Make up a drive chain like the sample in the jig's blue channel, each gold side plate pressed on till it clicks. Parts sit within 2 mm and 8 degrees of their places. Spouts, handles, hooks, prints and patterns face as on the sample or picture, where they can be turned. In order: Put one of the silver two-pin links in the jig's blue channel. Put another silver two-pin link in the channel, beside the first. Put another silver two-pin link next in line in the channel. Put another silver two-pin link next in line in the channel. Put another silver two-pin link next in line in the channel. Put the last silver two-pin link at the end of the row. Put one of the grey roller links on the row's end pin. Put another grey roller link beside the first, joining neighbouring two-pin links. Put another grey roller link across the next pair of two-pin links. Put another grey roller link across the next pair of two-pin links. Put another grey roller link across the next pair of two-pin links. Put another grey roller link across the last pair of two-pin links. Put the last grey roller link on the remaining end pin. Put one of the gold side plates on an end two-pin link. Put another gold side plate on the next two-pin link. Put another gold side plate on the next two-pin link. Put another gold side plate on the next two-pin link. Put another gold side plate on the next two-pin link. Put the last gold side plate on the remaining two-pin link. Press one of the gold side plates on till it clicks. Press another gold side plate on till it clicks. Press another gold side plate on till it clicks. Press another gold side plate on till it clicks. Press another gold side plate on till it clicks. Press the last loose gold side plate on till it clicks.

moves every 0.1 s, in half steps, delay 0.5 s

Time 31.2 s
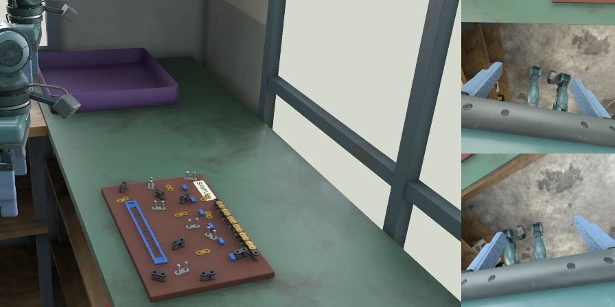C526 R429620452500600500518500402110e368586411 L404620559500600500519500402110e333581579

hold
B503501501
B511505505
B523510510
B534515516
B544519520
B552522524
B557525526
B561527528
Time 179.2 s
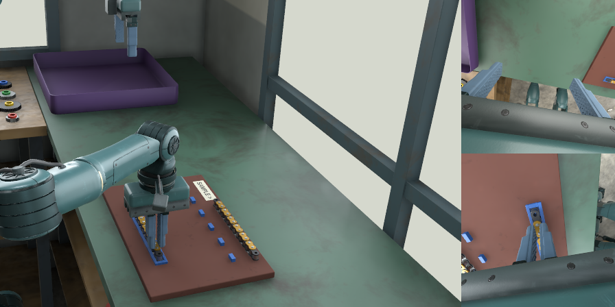C526 R476674502501600501408501461008e438616436 L442620629500600500540500408110e369581633

R500488498
R499472502500500500540e497484503
R491458516500500500540
R484450530500500500540
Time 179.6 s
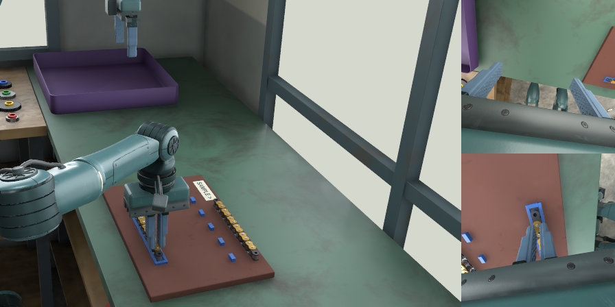C526 R476674502501600500408501461008e438617436 L442620629500600500540500408110e369581633

R472442550500500500540
R464434564500500500540
R456432578500500500540
R455432582500500500540e512446561
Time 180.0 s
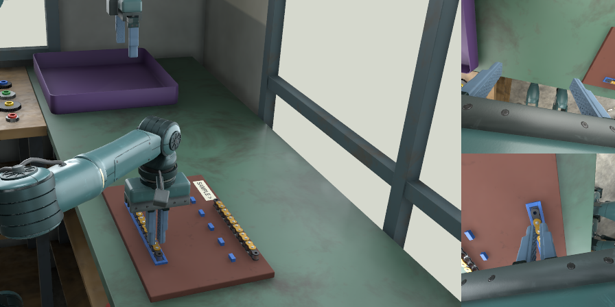C526 R475671502500600500408500461012e438616437 L442620629500600500540500408110e369581633

R460444575500500500540e507450558
R467454561500500500540e505460550
R475470545500500502539e504476536
R484480530
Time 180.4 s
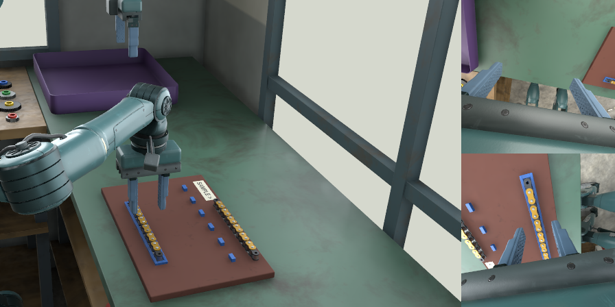C526 R469658513500600500408500461048e439609442 L442620629500600500540500408110e369581633

R493490514
R497496505
hold
hold
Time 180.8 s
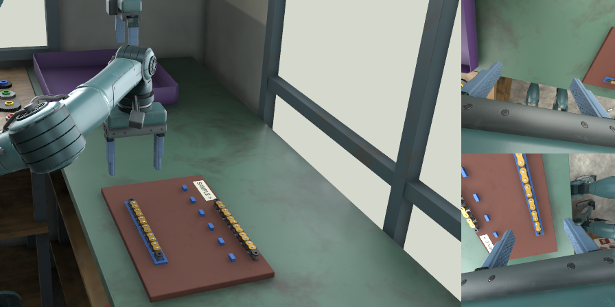C526 R460646529500600500408500461089e441598456 L442620629500600500540500408110e369581633

hold
hold
hold
hold
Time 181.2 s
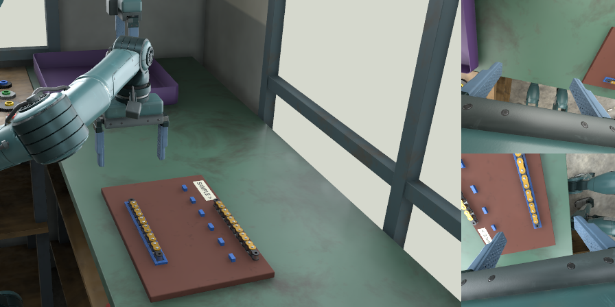C526 R459645531499600500408500461110e441597458 L442620629500600500540500408110e369581633

hold
hold
hold
hold
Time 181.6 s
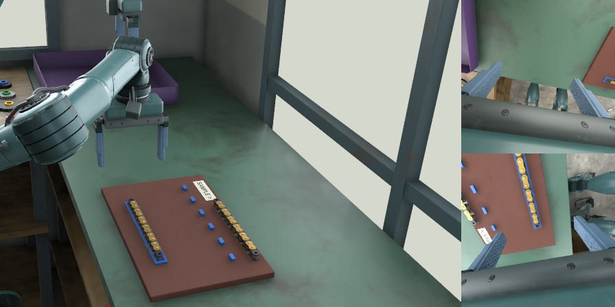C526 R459645531499600500408499461110e441597457 L442620629500600500540500408110e369581633

hold
hold
hold
hold
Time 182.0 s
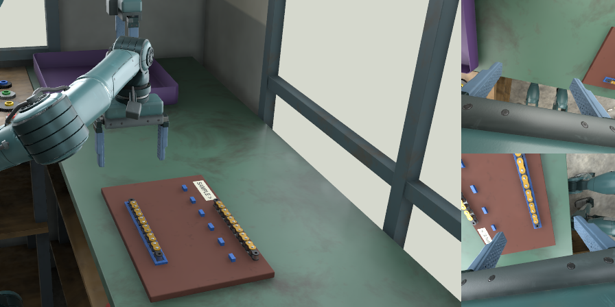C526 R459645531499600500408499461110e441597457 L442620629500600500540500408110e369581633

done
